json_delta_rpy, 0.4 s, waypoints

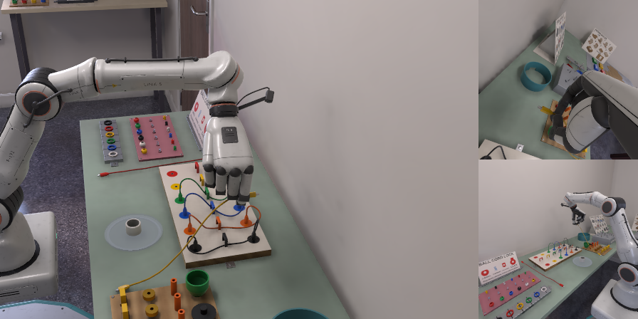R 625 -286 240, 1 -1 -100, -11 -99 1, 0, tips 25 57 155, 27 74 157, 9 62 91, -14 58 81, -31 58 74. Base. Camera 314 -1278 1002, 25 81 -53, 96 -28 4

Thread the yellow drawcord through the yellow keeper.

{"arm": {"position": {"x": -68.5, "y": 9.6, "z": 88.0}, "rotation": {"roll": 0.3, "pitch": 0.6, "yaw": 1.6}, "thumb": {"thumb_x": 0.4, "thumb_y": 9.8, "thumb_z": -4.7}, "index": {"index_x": 1.4, "index_y": -9.0, "index_z": -4.9}, "middle": {"middle_x": 0.0, "middle_y": 1.9, "middle_z": -1.9}, "ring": {"ring_x": -0.6, "ring_y": 2.9, "ring_z": -2.3}, "little": {"little_x": 0.3, "little_y": 0.5, "little_z": -1.1}}, "base": {"forward": -0.1, "left": 0.0, "turn_left": 0.0}}
